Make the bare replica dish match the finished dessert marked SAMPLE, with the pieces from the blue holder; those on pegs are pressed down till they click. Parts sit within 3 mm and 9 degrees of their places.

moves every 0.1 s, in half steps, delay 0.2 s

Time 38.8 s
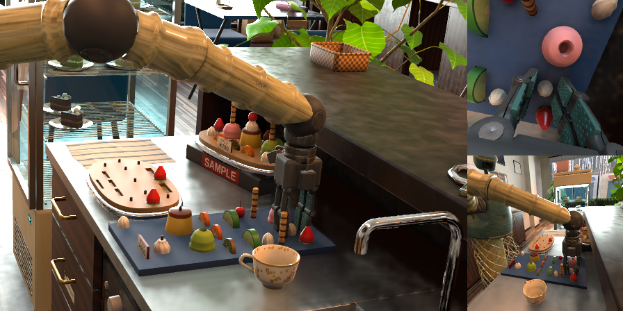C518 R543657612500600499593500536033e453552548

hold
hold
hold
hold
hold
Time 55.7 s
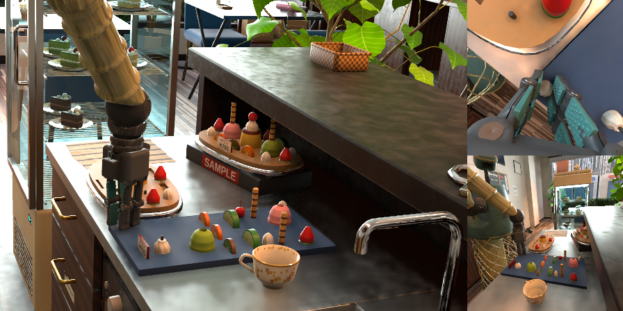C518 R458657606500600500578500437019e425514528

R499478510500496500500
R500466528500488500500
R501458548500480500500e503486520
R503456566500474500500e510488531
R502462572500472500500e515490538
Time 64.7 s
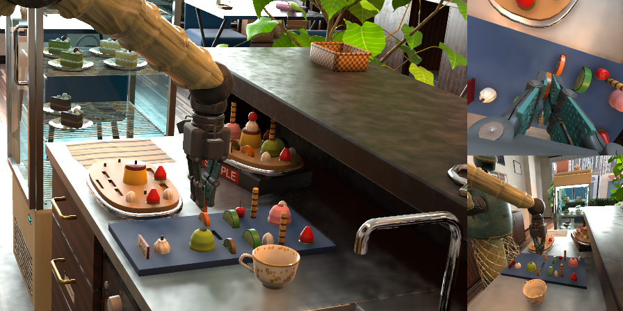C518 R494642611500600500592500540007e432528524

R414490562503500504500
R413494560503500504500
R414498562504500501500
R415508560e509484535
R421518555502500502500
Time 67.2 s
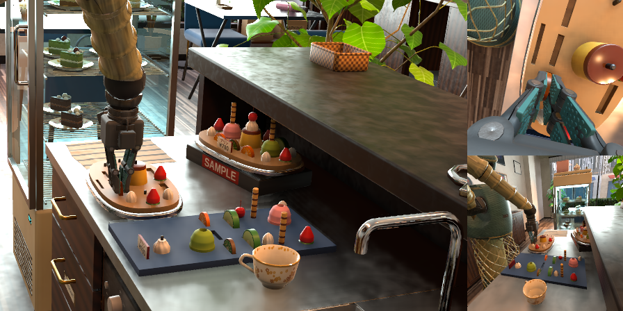C518 R451652641499600503592500539007e439520546

R500502500
hold
R498502502500500500512
hold
hold
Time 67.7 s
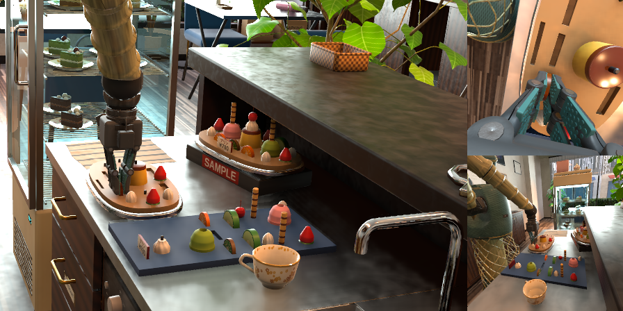C518 R451653642501600499592500539007e439518551

hold
R500500502
hold
R500496500
R500484500
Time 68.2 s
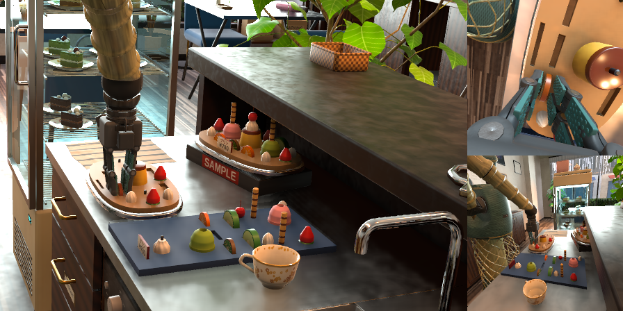C518 R451653642501600500592500539019e439518551

R500472498
R505458493e482488472
R514448484e476488461
R528454470e475492453
R536468457498500500536e477502449
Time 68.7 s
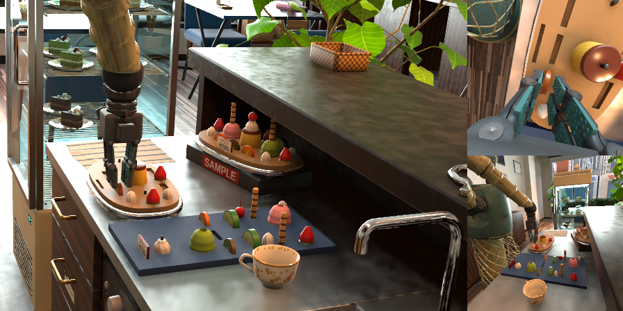C518 R451647641501600500592499539019e437516548

R551484445
R561496433500502500500
R563502429
R563504429500502500500e486528445
R565504429e487530447
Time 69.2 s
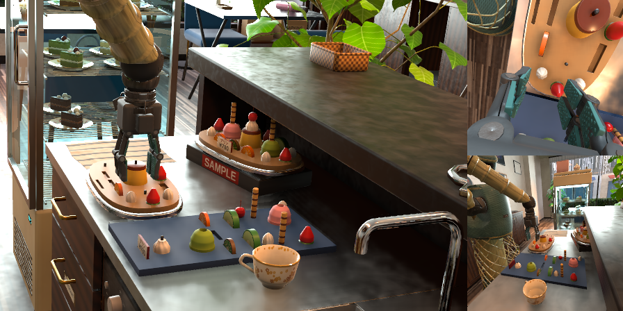C518 R463640628500600500592500539055e430517532

R565506427498502500500e486526456
R565506429e489526463
R563506431e489524463
R563506431500502498500e489524467
R560508433e492522473
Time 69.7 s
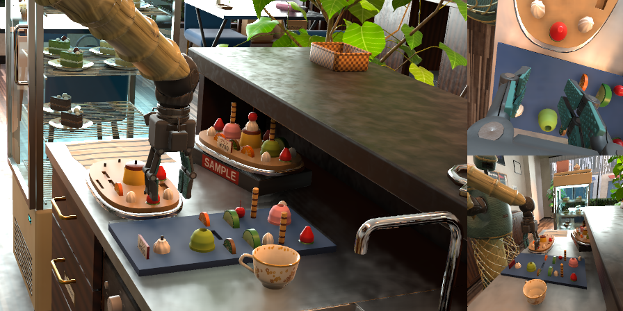C518 R483641606499600500593501537055e426527516

R551512443e495520480
R542514454e500518488
R526514472e503514494
R514514486e504508499
Re502504502
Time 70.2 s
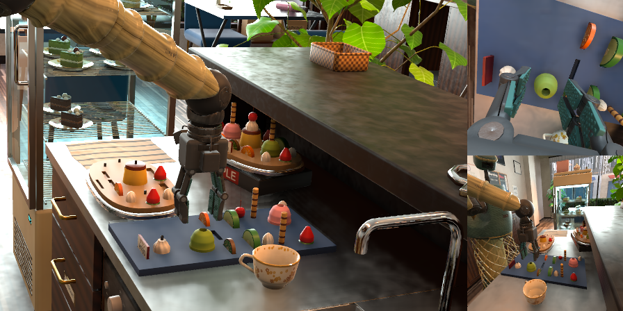C518 R496644590500600500593500537055e425532511

R500502500
hold
hold
hold
hold
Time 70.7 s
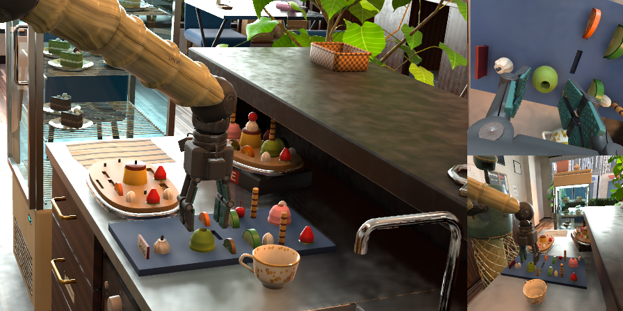C518 R498646588500600500593500537055e425533511

R498498502
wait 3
R500516502
R500530502
R500536500
R498532500
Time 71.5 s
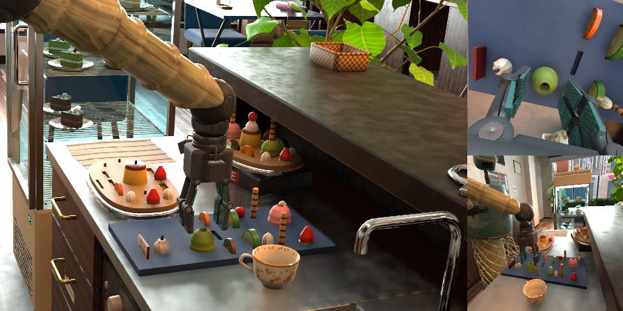C518 R498648589500600500593500537055e426533511

R498522500
R500512502
Re502508498
hold
R498500500
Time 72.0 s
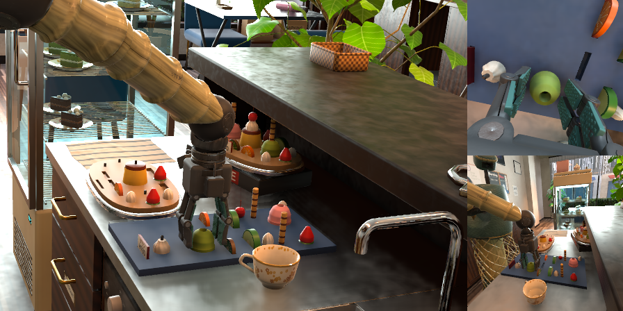C518 R498655589500600500593500537055e428536513

R498500500500502500478
hold
R500498502
hold
hold
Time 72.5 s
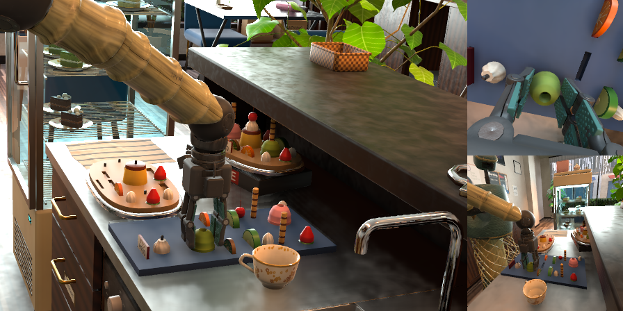C518 R498655589500600500593500536044e428536513

hold
R500496502
R499486504500498500500
R493474509500496500500
R481466527500490500500
R468460549498482500500e500478512
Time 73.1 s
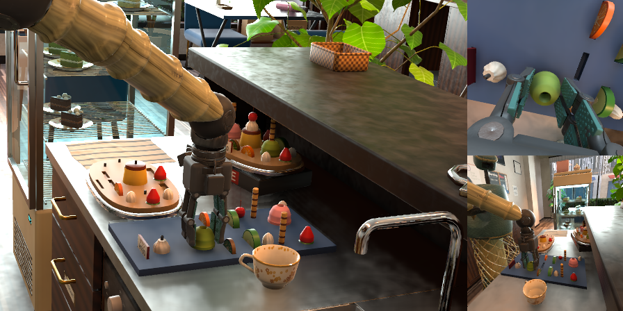C518 R498652589500600500593500537044e427535513

R459462568498476500500e505476522
R452468579500472500500e510476531
R449474582500468500500e513478535
R449476582500468500500e515478538
R449478582500470502500e516480542
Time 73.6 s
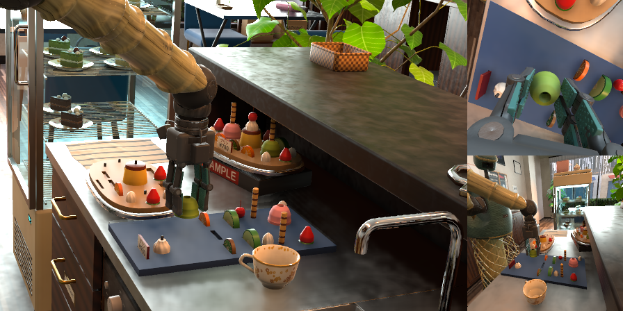C518 R486643608501600499581500558043e429528519

R449478584502470502500e516482544
R449480584502468502500e519482548
R449484584500470500500e521484552
R454498577500472500500
R459514566502476502500
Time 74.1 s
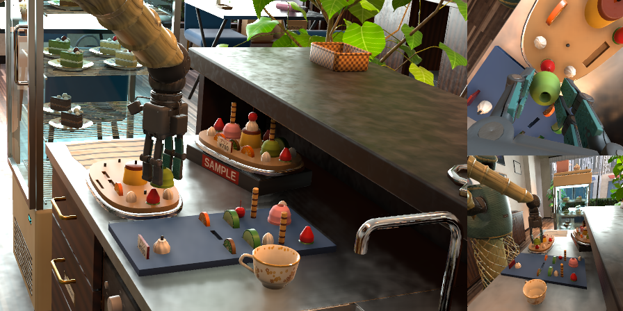C518 R472638630501600499561500579043e434522533

R472528546502482502500
R482538529500488500500
R490538515e521522517
R497530505e513518504
R500516500502500500500
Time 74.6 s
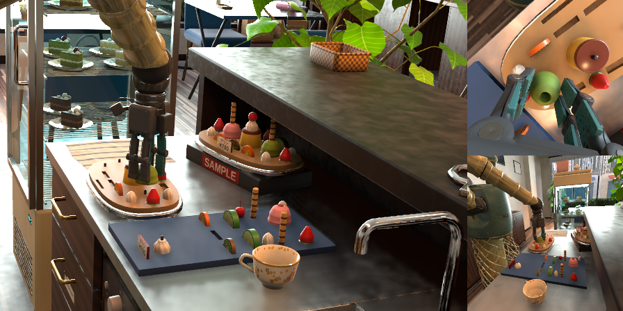C518 R465645642500600499548501588043e439523543

hold
hold
hold
hold
hold
hold
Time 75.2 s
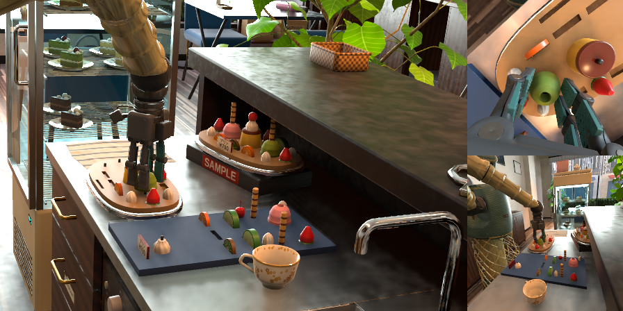C518 R465648642500600500548500588043e441525544

R500500498
hold
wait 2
R498502502
R498506502
R498512500
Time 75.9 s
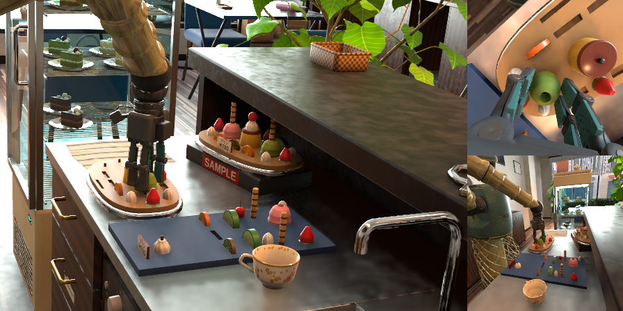C518 R465648642500600500548500588043e441526544

R500514500
R500514500
R500514500
R500516500
R500520500
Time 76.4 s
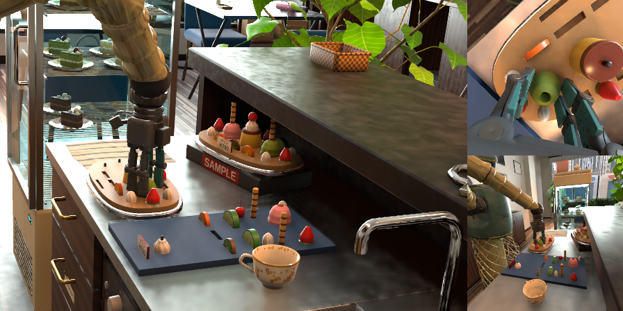C518 R465651642500600500548500588043e442527545

R500520500
hold
R500508500
R498498500
R498496500
hold
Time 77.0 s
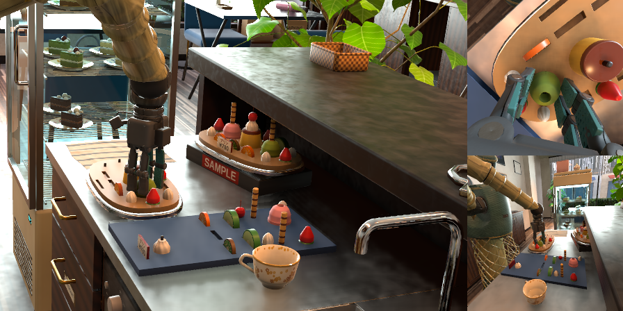C518 R465651642500600499548500588044e442526545

hold
R498496500500500500510
hold
hold
hold
hold
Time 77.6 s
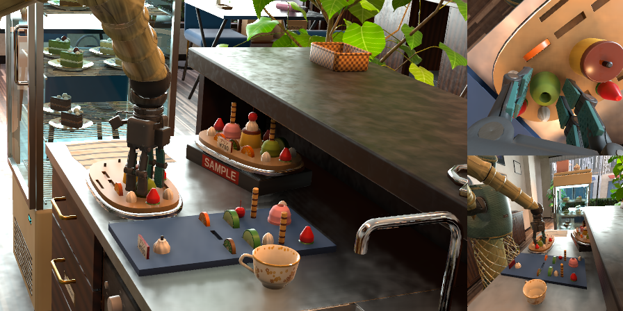C518 R465651642500600499548500588054e442526545

R502498502
R500490502
R500478500e494496489
R503464495e487490480
R510452486500504500500e481484476
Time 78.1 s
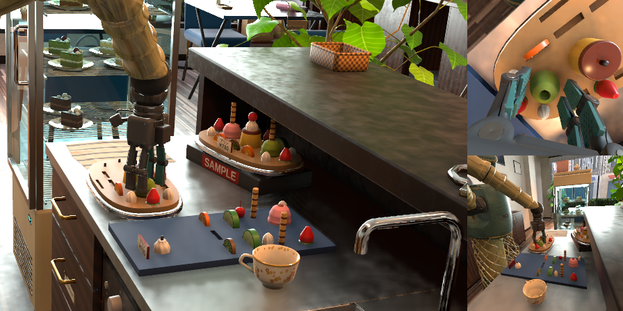C518 R465649642500600500548500588054e441525545

R519450477500508500500
R531456463500514500500
R546472449500518500465
R558488436500522500500e482510454
R561504429498524502500e488522455
